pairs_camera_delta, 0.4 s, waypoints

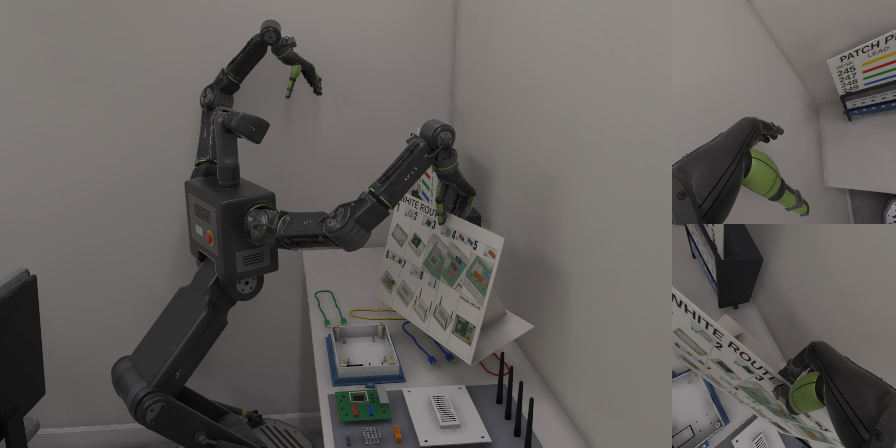R 266 -9 1683, -21 96 16, 81 8 58, 0, tips 16 37 123, 22 50 125, 5 49 123, -12 48 122, -27 48 109. L -105 -427 2265, 2 95 31, -84 18 -51, 96, tips 15 12 123, 21 -106 124, 4 -106 125, -13 -107 122, -28 -104 102. Base. Camera 905, -2 -95 -32

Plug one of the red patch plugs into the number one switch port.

R: position x=+0 y=+1 z=-4 rotation rx=+0.1 ry=+0.5 rz=+0.2 thumb thumb_x=+0 thumb_y=+23 thumb_z=-10 index index_x=-2 index_y=-16 index_z=-8 middle middle_x=+0 middle_y=-5 middle_z=-3 ring ring_x=+1 ring_y=-3 ring_z=-2 little little_x=+0 little_y=+0 little_z=+0 | L: position x=+0 y=+1 z=-4 rotation rx=+0.2 ry=+0.0 rz=+0.0 | base forward=-14 left=-47 turn_left=-8.1
